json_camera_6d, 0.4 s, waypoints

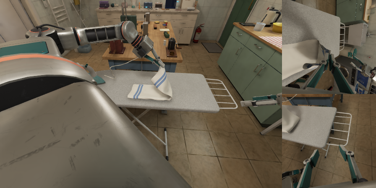R 520 35 571, -22 14 97, 94 -23 25, 72. L 118 -167 707, 73 54 42, 64 -31 -70, 3. Camera 1429, 0 -72 -69
{"right": {"position": [0.520, 0.035, 0.571], "rotation": [-0.260, -0.963, 0.075, 0.939, -0.234, 0.251], "gripper": 0.072}, "left": {"position": [0.118, -0.167, 0.707], "rotation": [0.245, -0.780, 0.576, 0.643, -0.314, -0.698], "gripper": 0.003}}

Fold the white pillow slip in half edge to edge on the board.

{"right": {"position": [0.520, 0.035, 0.571], "rotation": [-0.260, -0.963, 0.075, 0.939, -0.234, 0.251], "gripper": 0.072}, "left": {"position": [0.123, -0.177, 0.700], "rotation": [0.431, -0.705, 0.563, 0.468, -0.358, -0.808], "gripper": 0.005}}
